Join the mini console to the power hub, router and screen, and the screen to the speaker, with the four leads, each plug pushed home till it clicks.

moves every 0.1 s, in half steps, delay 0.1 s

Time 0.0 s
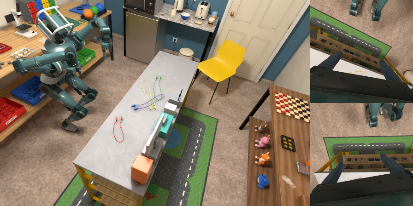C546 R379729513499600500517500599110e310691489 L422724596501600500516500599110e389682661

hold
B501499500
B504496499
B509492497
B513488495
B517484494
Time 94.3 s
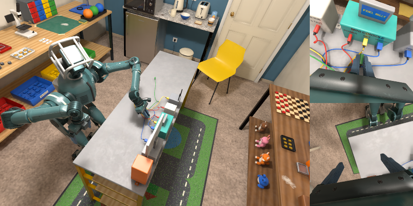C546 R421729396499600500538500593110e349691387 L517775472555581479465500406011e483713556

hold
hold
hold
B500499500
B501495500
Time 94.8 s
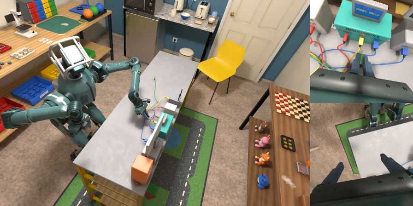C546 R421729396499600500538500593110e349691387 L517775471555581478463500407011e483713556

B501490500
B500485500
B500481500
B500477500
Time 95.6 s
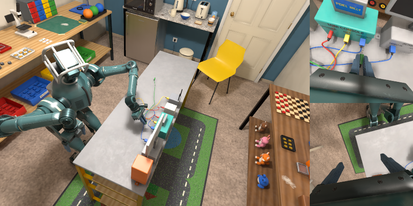C546 R416729382499600500538500593110e344691373 L511775457555581478463500407011e477713542

B500464500
B501463500
B501463501
B501463501
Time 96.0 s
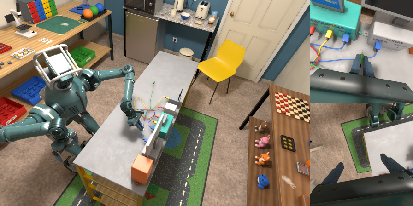C546 R410729366499600500538500593110e337691355 L505775441555581478463500407011e470713524

B501464500
B501466500
B501469500
B500472500
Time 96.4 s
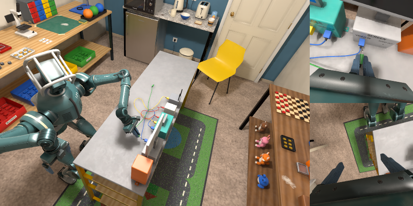C546 R405729353499600500538500593110e332691344 L500775428555581478463500407011e466713513

B500475500
B500479500
B501483500
B501488500
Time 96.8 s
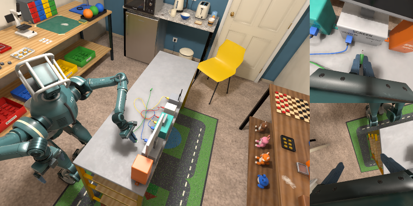C546 R401729343500600500538500593110e328691334 L496775418555581478463500407011e462713503

B500493500
hold
hold
hold
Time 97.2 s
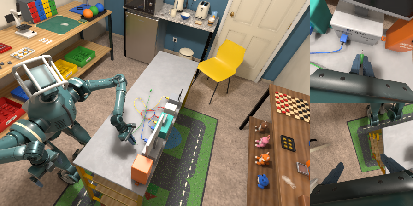C546 R400729339500600500538500593110e327691331 L495775415555581478463500407011e461713500

hold
hold
L507506493
L516514484
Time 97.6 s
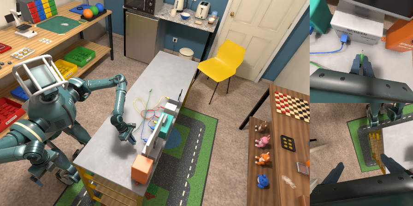C546 R400729340499600500538500593110e327691331 L496775414555581478463500407011e461713499

L524524476
L530528473
L525524477
L517514486
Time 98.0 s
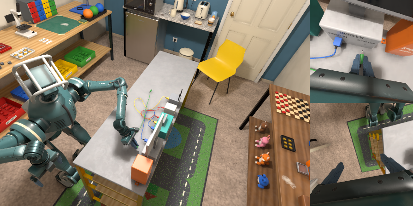C546 R400729339499600500538500593110e327691331 L501780410555581479463500407011e462716495

hold
L501500499
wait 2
L504500499
L508502497
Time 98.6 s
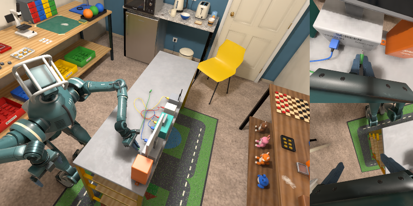C546 R400729339499600500538500593110e327691331 L502781408555581478463500407011e462718492

L510504496
L510502496
L510500496
L513500496
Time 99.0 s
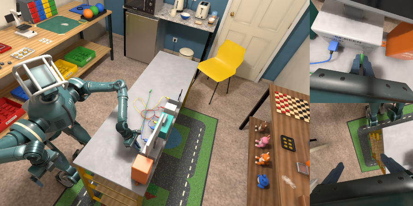C546 R400729339499600500538500593110e327691331 L504781408555581479463500407011e462719491

L514502494
L511500494
L508498497
hold
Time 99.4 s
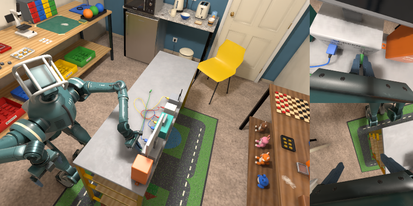C546 R400729339499600500538500593110e327691331 L506782407554581479463500407011e462720490

hold
L514500494
L520500492
L520502492
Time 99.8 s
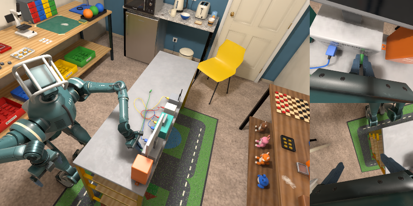C546 R399729340500600500538500593110e327691331 L507782406554581479464500407011e462720489

L520504492
L518504493
L511504494
L506502497
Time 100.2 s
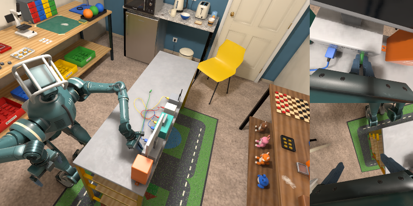C546 R399729340500600500538500593110e327691331 L508782406554582479464500407011e462721488

L500500500
L497498500
hold
hold
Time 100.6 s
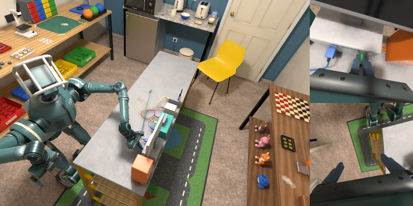C546 R400729339499600500538500593110e327691331 L508782406555581479463500407011e462720489

L499498499500500500523
hold
hold
hold
hold
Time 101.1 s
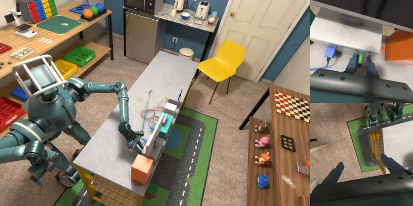C546 R400729339499600500538500593110e327691331 L508781406555581479463500407034e462720489

hold
L499498501
L493486504
L483468511
L472444531500494500500e492458534
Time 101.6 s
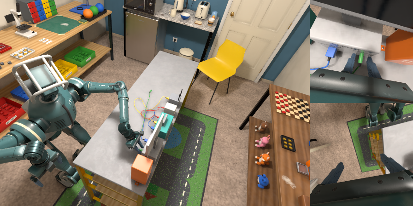C546 R400729339499600500538500593110e327691331 L507779406555581479463500407034e462718491

L466432557500488500500e489452554
L482454589500478500500e489464568
L504486615501468501500e490482578
L517502627501464501500e489494582
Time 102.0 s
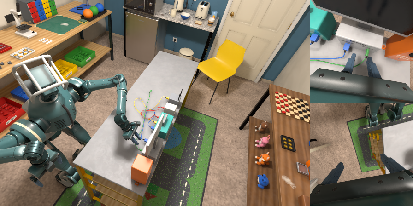C546 R400729339499600500538500593110e327691331 L502769421557581485475500403034e460711505

L518504629501462501500e486500582
L517504630501462501500e483504579
L517504630501462501500e479506578
L516504629500462500500e476508575
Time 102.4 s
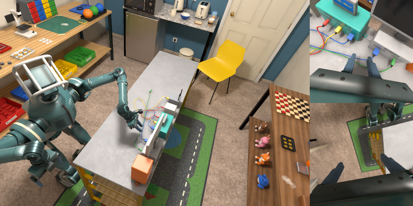C546 R400729339499600500538500593110e327691331 L506769449559581501502500400034e456711522

L516504629500462500500e473512572
L517502627501462501500e470514569
L516502626501464501500e469516562
L516504626501464501500e466518562
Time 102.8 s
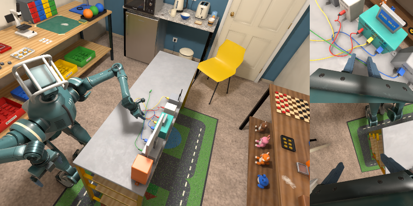C546 R400729339499600500538500593110e327691331 L509770473556581515526499404034e452713534

L514502627500462500500e466520557
L513502626500462500500e466520551
L513502626500464500500e467518544
L513502626501464501500e470520538
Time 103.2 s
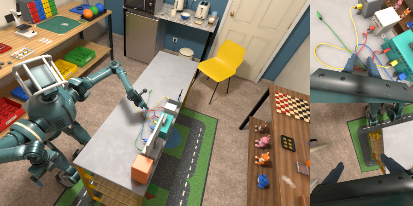C546 R400729339499600500538500593110e327691331 L513770504549582531554499416034e443719549

L513502623501462501500
L511502624500462500500
L513502626500464500500
L513504626500464500500
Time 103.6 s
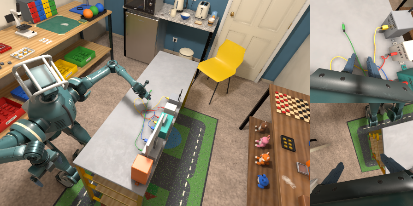C546 R400729339499600500538500593110e327691331 L516771531538582543575500434034e437724556

L513506620500464500500
L511516610501468499500
L511526593501474499500
L508532559500484500500
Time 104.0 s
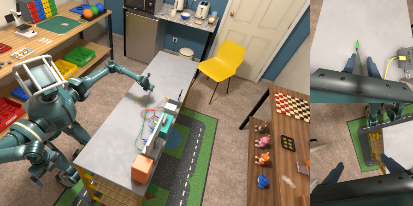C546 R400729339500600500538500593110e327691331 L519774556526582551589500455034e436726558

L506530525
L503518506
hold
hold
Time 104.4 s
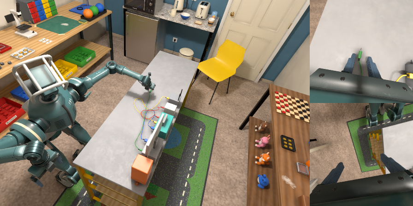C546 R400729339499600500538500593110e327691331 L520779562523582552591500459034e436727558

L501508504500500500493
L503516511
L504530518
L506540520
